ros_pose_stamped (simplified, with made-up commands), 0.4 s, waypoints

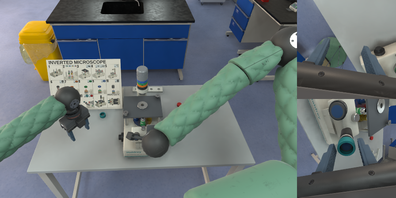R 474 153 225, 64 -1 -77, 77 0 64, 46. L 528 462 204, 0 1 -100, 76 -65 0, 67. Camera -24 206 950, 71 -5 -71, -6 -100 2
right_pose: {position: {x: 0.4743, y: 0.1528, z: 0.2252}, orientation: {x: 0.666, y: 0.663, z: 0.240, w: 0.245}}
right_gripper: {position: 0.0456}
left_pose: {position: {x: 0.5276, y: 0.4617, z: 0.2041}, orientation: {x: -0.908, y: -0.419, z: -0.002, w: 0.002}}
left_gripper: {position: 0.0669}

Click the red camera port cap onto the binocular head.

right_pose: {position: {x: 0.4677, y: 0.1526, z: 0.2325}, orientation: {x: 0.666, y: 0.663, z: 0.240, w: 0.244}}
right_gripper: {position: 0.0455}
left_pose: {position: {x: 0.5277, y: 0.4618, z: 0.2039}, orientation: {x: -0.908, y: -0.418, z: -0.002, w: 0.002}}
